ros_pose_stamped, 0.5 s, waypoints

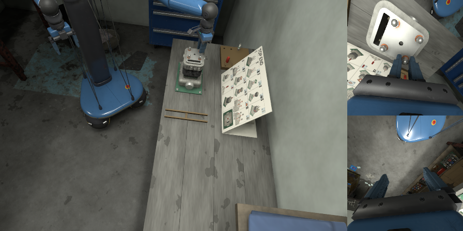R 218 -222 192, 10 0 -99, 0 100 0, 94. L 632 355 211, 0 0 -100, -92 40 0, 22. Base. Camera 1228 -394 1046, -36 37 -86, 62 78 8
right_pose: {position: {x: 0.2177, y: -0.2218, z: 0.1924}, orientation: {x: 0.000, y: 0.999, z: 0.000, w: 0.051}}
right_gripper: {position: 0.0940}
left_pose: {position: {x: 0.6316, y: 0.3553, z: 0.2110}, orientation: {x: -0.550, y: 0.835, z: -0.001, w: 0.001}}
left_gripper: {position: 0.0220}
base: {forward: 0.0000, left: 0.0000, turn_left: 0.000}

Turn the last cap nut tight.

right_pose: {position: {x: 0.2176, y: -0.2219, z: 0.1924}, orientation: {x: 0.000, y: 0.999, z: 0.000, w: 0.051}}
left_pose: {position: {x: 0.6314, y: 0.3548, z: 0.2109}, orientation: {x: -0.917, y: 0.398, z: 0.000, w: 0.001}}
base: {forward: 0.0001, left: 0.0001, turn_left: 0.000}
